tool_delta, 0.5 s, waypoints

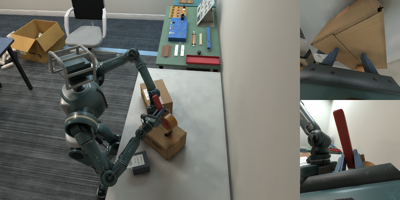R 30 1154 988, 62 -20 76, 60 -49 -63, 22. L -8 1333 1019, 3 88 -47, 100 -2 3, 70. Base. Camera 1496, -3 73 68, 100 4 0

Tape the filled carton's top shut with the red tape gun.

R495500500500499502478 L520528478517486521466 B500500500
